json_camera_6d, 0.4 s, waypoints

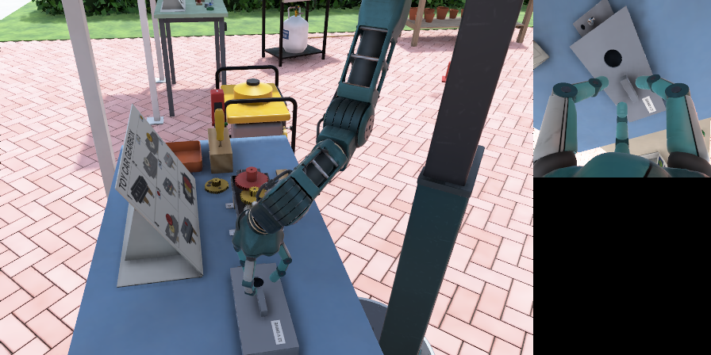R -17 207 879, -2 84 54, 67 41 -62, 47, tips 0 -32 153, 28 16 152, -27 16 152. Base. Camera 727, 1 -84 -54
{"arm": {"position": [-0.017, 0.207, 0.879], "rotation": [0.747, -0.347, 0.567, 0.665, 0.409, -0.625], "gripper": 0.047, "thumb": [0.000, -0.032, 0.153], "index": [0.028, 0.016, 0.152], "middle": [-0.027, 0.016, 0.152]}, "base": [0.000, 0.000, 0.000]}

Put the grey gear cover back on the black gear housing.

{"arm": {"position": [-0.016, 0.228, 0.865], "rotation": [0.774, -0.327, 0.543, 0.633, 0.421, -0.649], "gripper": 0.046, "thumb": [0.000, -0.032, 0.153], "index": [0.028, 0.015, 0.152], "middle": [-0.027, 0.016, 0.152]}, "base": [0.000, 0.000, -0.001]}
